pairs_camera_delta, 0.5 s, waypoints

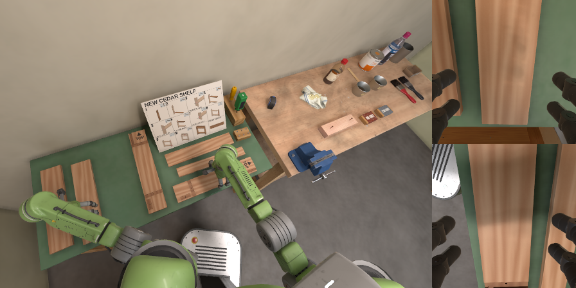R 11 154 990, -11 43 90, -39 -85 35, 101, tips 18 -59 146, 18 58 146, -18 58 146, -18 -58 146. L -577 303 838, -11 43 90, 91 -32 26, 101, tips 18 58 146, 18 -58 147, -18 -58 147, -18 58 147. Base. Camera 1035, 11 -43 -90

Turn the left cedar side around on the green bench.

R: position x=-9 y=+31 z=+64 rotation rx=-0.2 ry=+0.1 rz=+0.0 grip=+1 thumb thumb_x=+0 thumb_y=+0 thumb_z=+0 index index_x=+0 index_y=+0 index_z=+0 middle middle_x=+0 middle_y=+0 middle_z=+0 ring ring_x=+0 ring_y=+0 ring_z=+0 | L: position x=+0 y=+0 z=+0 grip=+1 thumb thumb_x=+0 thumb_y=+0 thumb_z=+0 index index_x=+0 index_y=-1 index_z=+0 middle middle_x=+0 middle_y=-1 middle_z=+0 ring ring_x=+0 ring_y=+1 ring_z=+0 | base forward=+0 left=+0 turn_left=+0.0
